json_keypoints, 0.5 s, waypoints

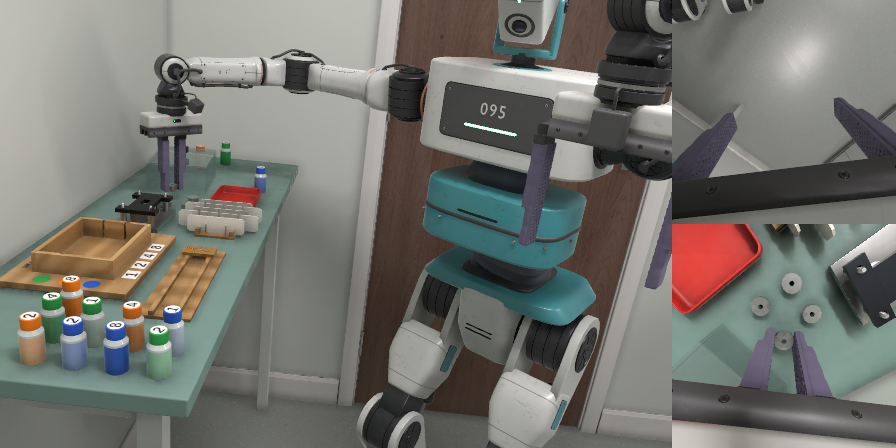R 347 -661 40, 0 0 -100, 100 -8 0, 23. L 445 294 229, 0 0 -100, 0 100 0, 128. Base. Camera 1091 481 457, -71 -61 -34, -67 73 9
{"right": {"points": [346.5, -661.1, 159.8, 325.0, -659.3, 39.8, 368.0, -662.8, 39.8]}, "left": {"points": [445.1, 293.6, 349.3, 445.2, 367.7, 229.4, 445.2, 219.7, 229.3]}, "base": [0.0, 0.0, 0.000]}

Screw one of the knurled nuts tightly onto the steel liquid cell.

{"right": {"points": [420.4, -630.9, 207.3, 412.1, -636.5, 87.3, 428.9, -625.5, 87.4]}, "left": {"points": [445.2, 293.7, 349.3, 445.3, 367.8, 229.3, 445.2, 219.8, 229.3]}}
